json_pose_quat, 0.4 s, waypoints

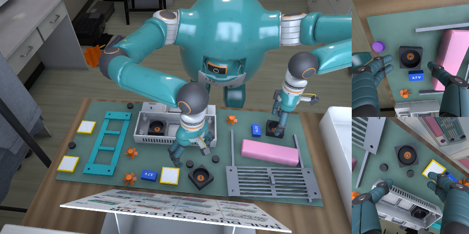R 574 -96 891, -1 0 -100, 57 -82 -1, 73, tips 0 -46 145, 12 44 146, -12 44 146. L 399 183 861, 0 -1 -100, 99 -16 0, 73, tips 0 46 146, 12 -44 147, -12 -44 147. Base. Camera 966 -76 1519, -64 -10 -76, -11 99 -3
{"right": {"position": [0.574, -0.096, 0.891], "rotation": [0.002, -0.954, -0.299, 0.004], "gripper": 0.073, "thumb": [0.000, -0.046, 0.145], "index": [0.012, 0.044, 0.146], "middle": [-0.012, 0.044, 0.146]}, "left": {"position": [0.399, 0.183, 0.861], "rotation": [0.003, 0.762, 0.648, -0.001], "gripper": 0.073, "thumb": [0.000, 0.046, 0.146], "index": [0.012, -0.044, 0.147], "middle": [-0.012, -0.044, 0.147]}, "base": [0.000, 0.000, 0.000]}

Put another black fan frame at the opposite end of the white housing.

{"right": {"position": [0.608, -0.063, 0.864], "rotation": [0.000, -0.933, -0.360, 0.002]}, "left": {"gripper": 0.074, "thumb": [0.000, 0.046, 0.145], "index": [0.012, -0.045, 0.147], "middle": [-0.012, -0.045, 0.147]}}
